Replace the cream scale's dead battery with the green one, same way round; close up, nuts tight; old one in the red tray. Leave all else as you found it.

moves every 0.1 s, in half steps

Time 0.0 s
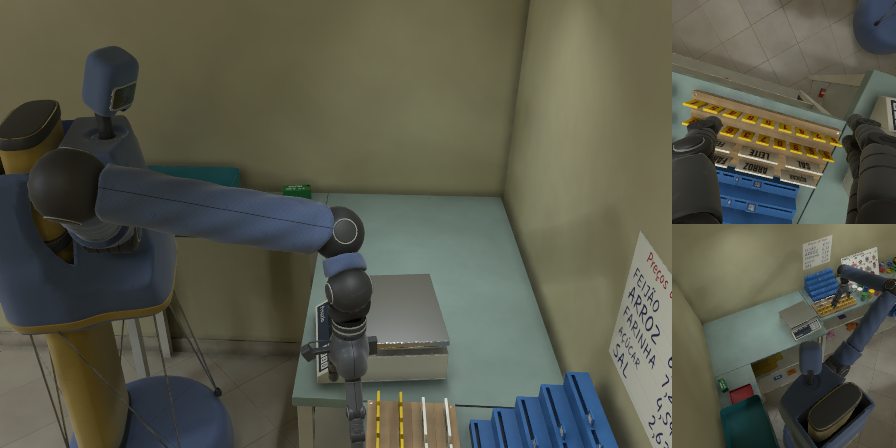C530 R505723463499600500485500599152t500408677i515590678m485590678e398609470

R497496501
R497494501
R497488503e506496496
R498476504e506486496
R498466504e508476497
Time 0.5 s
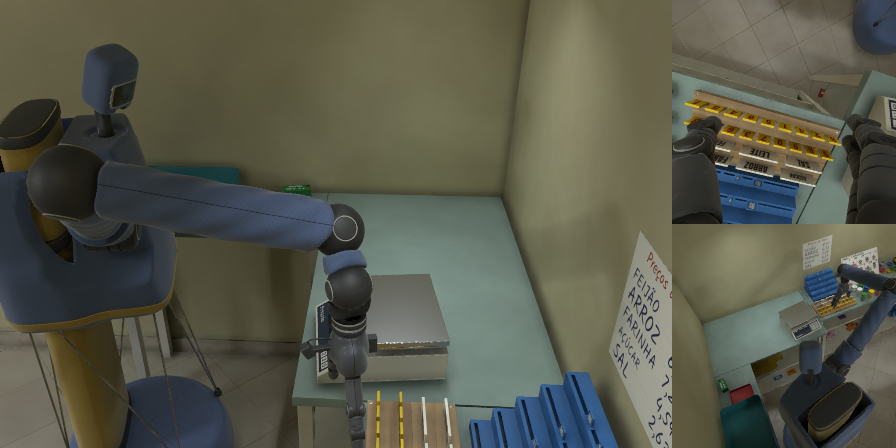C530 R505721463499600500485499599152t500408677i515590678m485590678e398607470

R497460501e507470499
R497452501e506462501
R497442501e505458502
R498446504e504462500
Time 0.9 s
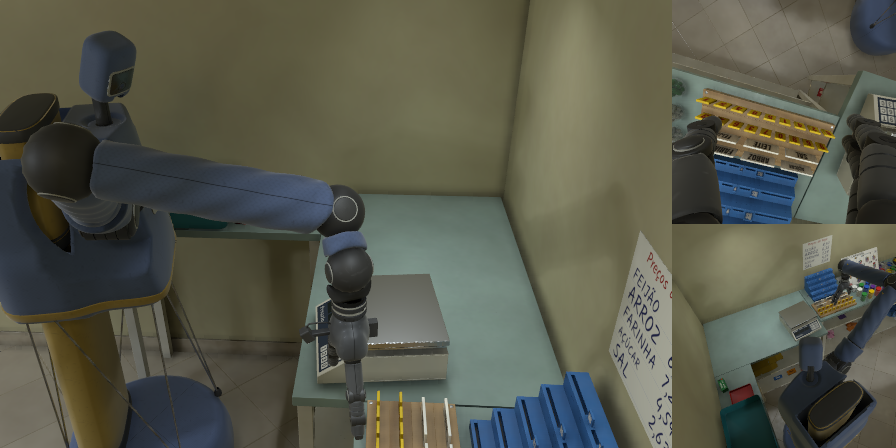C530 R505711463499600500485500599152t500408677i515590678m485590678e397598470

R498454504e505466498
R497462501e508468497
R497458501e508466497
R497454501e506464496
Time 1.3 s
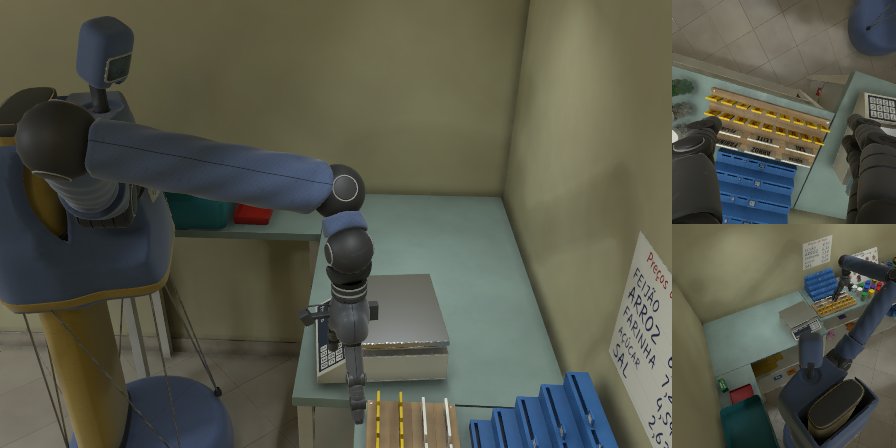C530 R505702463499600500485499599152t500408677i515590678m485590678e397589470

R497452503e505462498
R497456503e507464499
R498458504e508466497
R499454502e508464497
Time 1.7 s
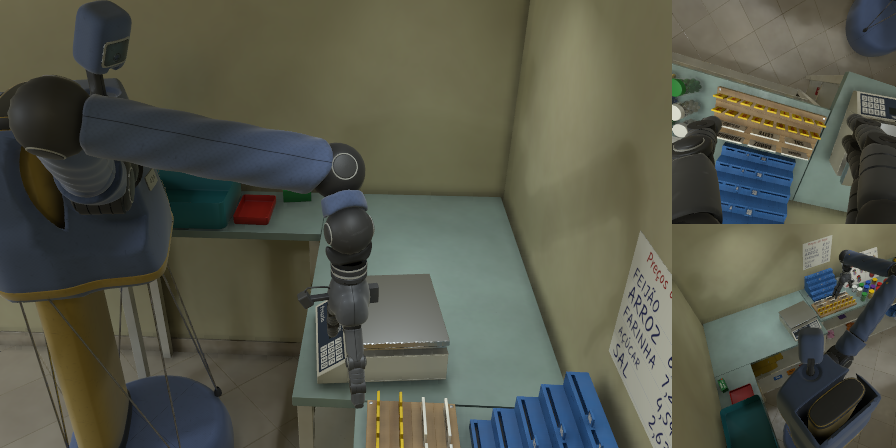C530 R505693463499600500485500599152t500408677i515590678m485590678e397580470

R497452501e507462499
R497454503e505464498
R497454503e506464496
R497454501e508464497
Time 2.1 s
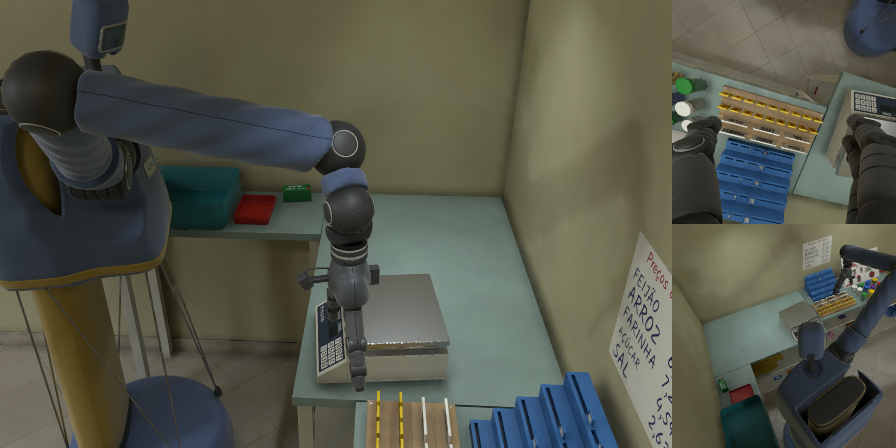C530 R505684463499600500485500599152t500408677i515590678m485590678e397571470

R497454501e507464499
R498458504e508466497
R498456504e508464497
R497454503e508462497
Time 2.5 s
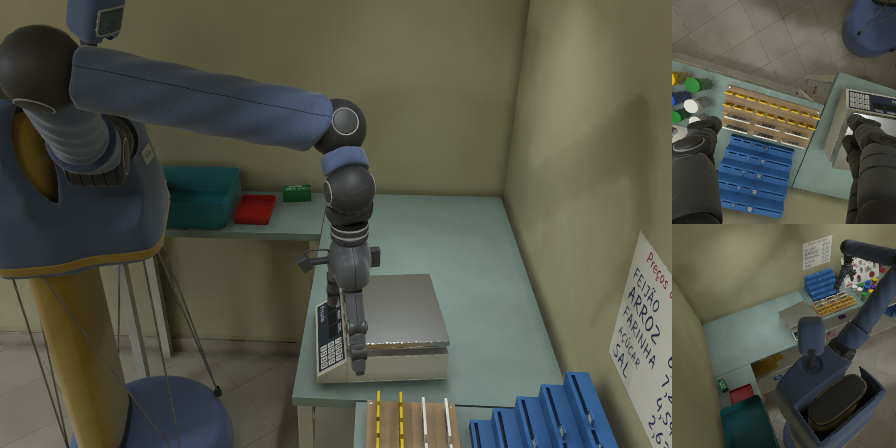C530 R506675463499600500485499599152t500408677i515590678m485590678e397562470

R497452503e505462498
R497454503e507464499
R497456501e508466497
R497460501e509466495
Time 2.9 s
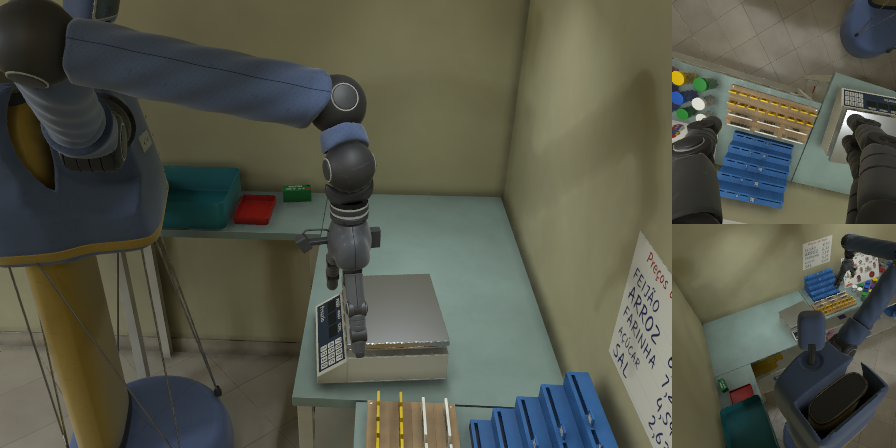C530 R505666463499600500485500599152t500408677i515590678m485590678e397553470

R497466503e510468493
R497474503e509480495
R497484503e508494497
hold
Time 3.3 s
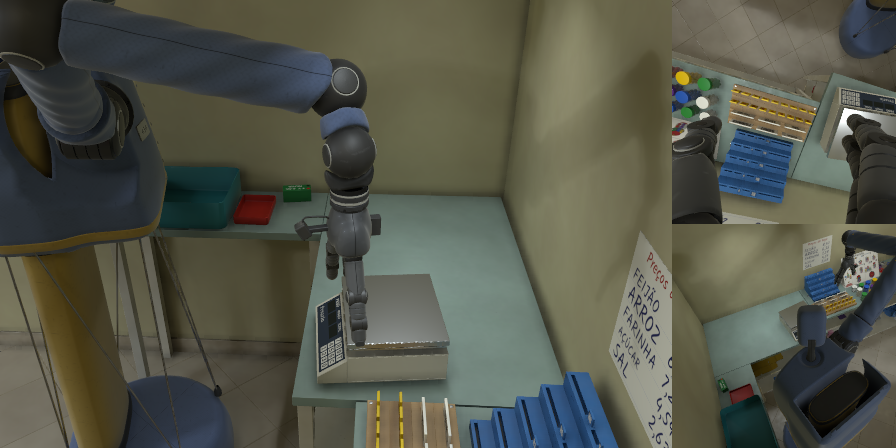C530 R505662463499600500485499599152t500408677i515590678m485590678e398548470

hold
hold
B499498500
B495494500
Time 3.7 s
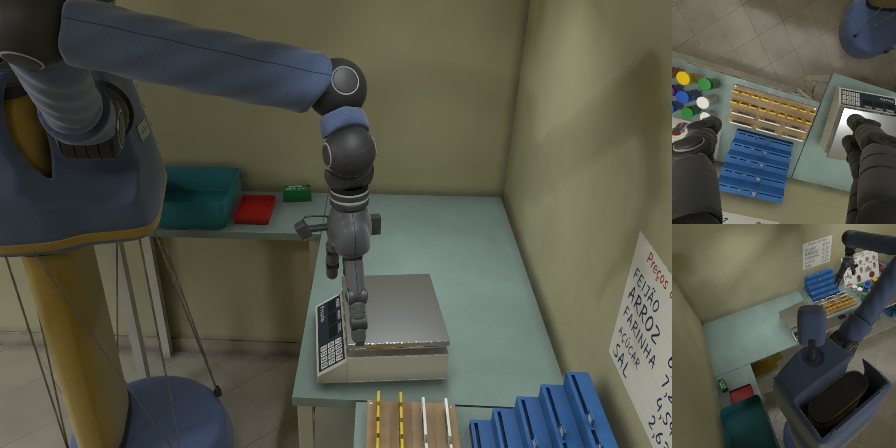C530 R505661463499600500485500599152t500408677i515590678m485590678e397548469

B489487500
R495498498 B484480500
B479474500
B474469500
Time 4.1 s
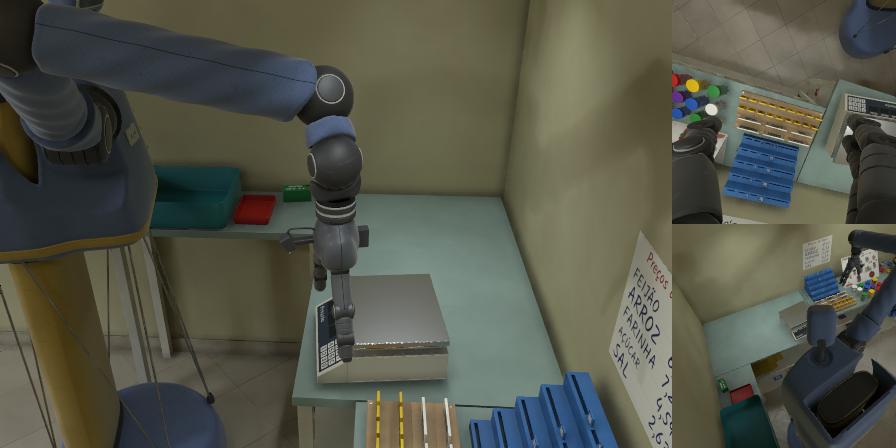C530 R499662452499600500485499599152t500408677i515590678m485590678e392548460

B471465501
B468461501
B467460500
B467460500
